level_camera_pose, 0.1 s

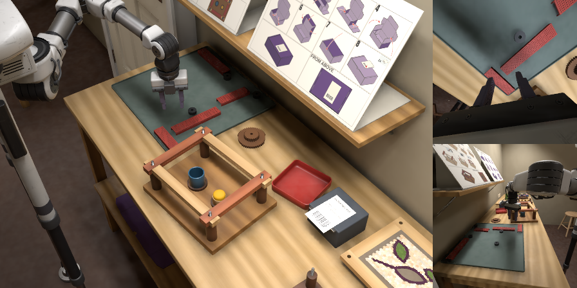R -189 1105 1302, 0 100 0, 100 0 6, 46. Base. Camera 2018, -3 70 71, 100 4 0
R453776575500600500600500506046 B500500500

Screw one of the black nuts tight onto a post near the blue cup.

R451781589501600500598499520046
